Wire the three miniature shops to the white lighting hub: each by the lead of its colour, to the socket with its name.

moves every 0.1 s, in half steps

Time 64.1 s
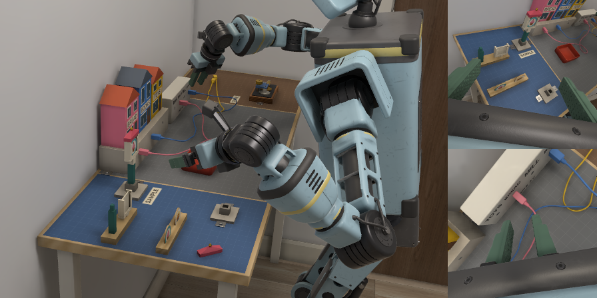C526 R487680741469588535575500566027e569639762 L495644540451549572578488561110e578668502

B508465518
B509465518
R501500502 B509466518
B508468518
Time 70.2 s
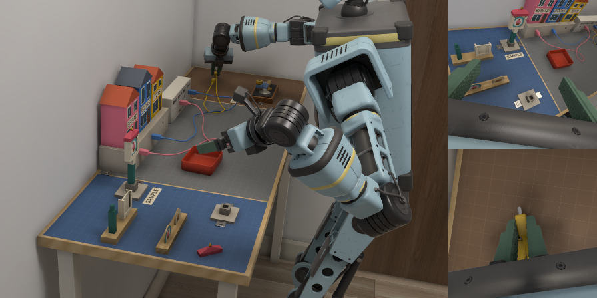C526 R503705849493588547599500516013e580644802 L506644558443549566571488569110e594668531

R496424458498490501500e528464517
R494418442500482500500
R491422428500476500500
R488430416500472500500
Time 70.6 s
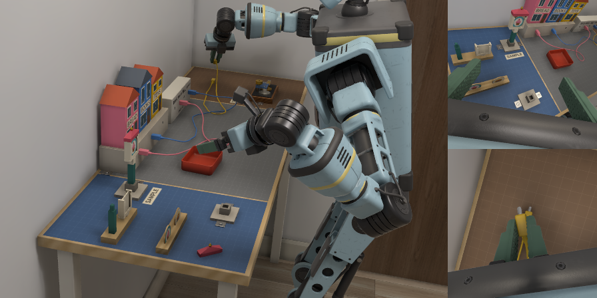C526 R502688836485588545595501530013e587637805 L506644558443549566571488569110e594668531

R487438408500470500500
R487448402499470498500
R487456397499470498500
R486464394500470500500
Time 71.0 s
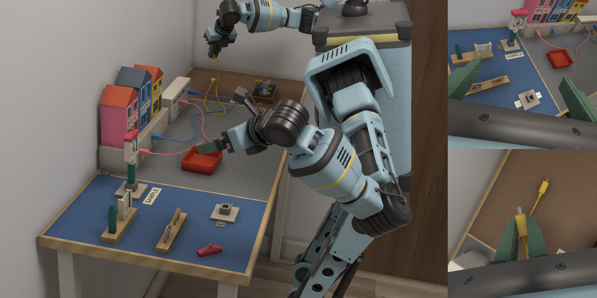C526 R500677814476588541586500551013e589634806 L506644558443549566571488569110e594668531

R485470392498470501500e488490498
R484476390497470499500e481492495
R485484387499468498500e474498493
R485492387500470500500e468502489
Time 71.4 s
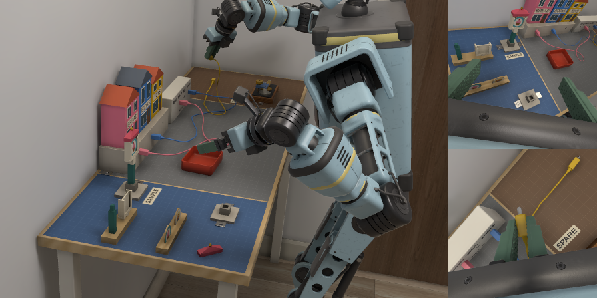C526 R497673791467588534572500570013e585633805 L506644558443549566571488569110e594668531

R485500386500470500500
R482500389498470501500
R482512389499470498500
R480518390500470500500
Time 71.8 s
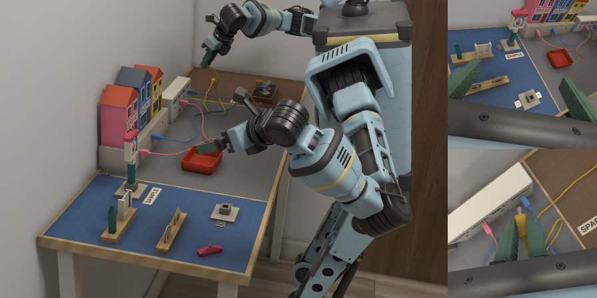C526 R493673766460588526555500584013e576636802 L506644558443549566571488569110e594668531

R478526390500468500500e448514471
R477536395500468500500e449516469
R475544400500470500500e450524466
R472562408500472500500e454534465
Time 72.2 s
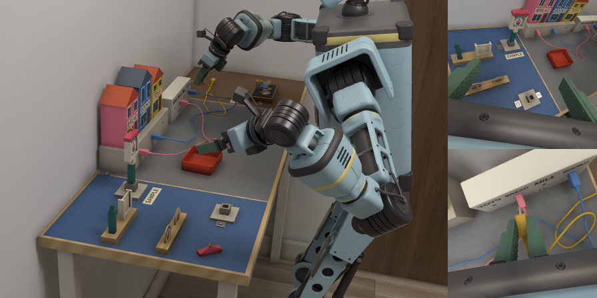C526 R489681746456588517536500593013e564640795 L506644558443549566571488569110e594668531

R470570424501474502500
R472578446500480500500
R474574467498488501500
R480558487
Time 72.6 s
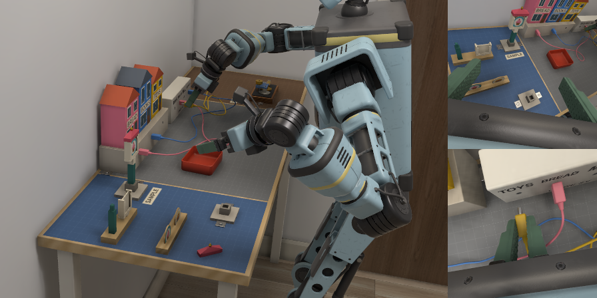C526 R482698733454588510522501598013e558648788 L506644558443549566571488569110e594668531

R488540496500498500500
R494520500
hold
hold
hold
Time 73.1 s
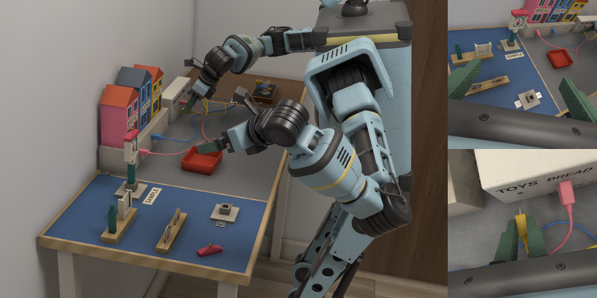C526 R481702733454588510521500598013e557651786 L506644558443549566571488569110e594668531

R498498505
R493496509
R489496511
R488496509
